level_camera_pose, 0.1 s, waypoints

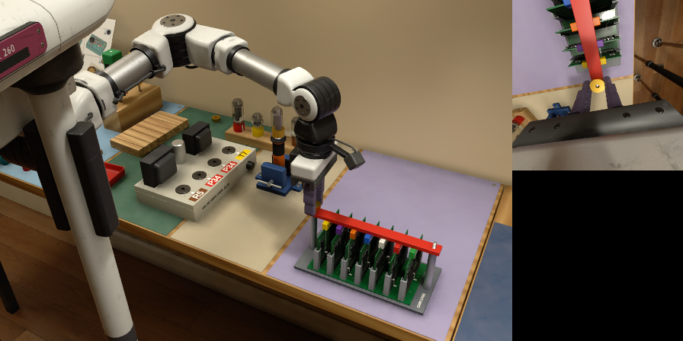R 86 627 825, 0 100 0, -48 0 -88, 24. Base. Camera 751, -2 55 83, 100 4 0
R521657456500600500452500412024 B500500500

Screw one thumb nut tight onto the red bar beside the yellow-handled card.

R521657456500600500417500444000 B499500500
